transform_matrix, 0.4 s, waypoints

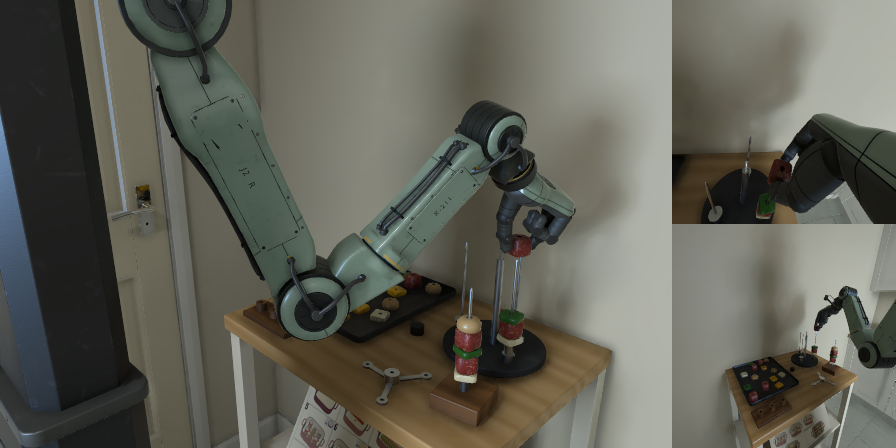R 581 -182 252, 17 29 -94, 87 -50 0, 16, tips 20 31 148, 21 78 150, 8 54 76, -14 51 67. Base. Camera -253 -614 584, 65 69 -32, 73 -69 -1
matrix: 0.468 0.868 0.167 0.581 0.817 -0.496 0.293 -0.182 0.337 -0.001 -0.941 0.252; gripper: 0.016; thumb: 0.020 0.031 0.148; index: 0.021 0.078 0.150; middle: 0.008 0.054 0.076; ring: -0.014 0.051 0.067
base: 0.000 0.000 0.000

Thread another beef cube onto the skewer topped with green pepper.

matrix: 0.468 0.868 0.168 0.580 0.817 -0.497 0.293 -0.183 0.338 0.000 -0.941 0.203; gripper: 0.001; thumb: 0.020 0.042 0.146; index: 0.022 0.067 0.147; middle: 0.008 0.054 0.075
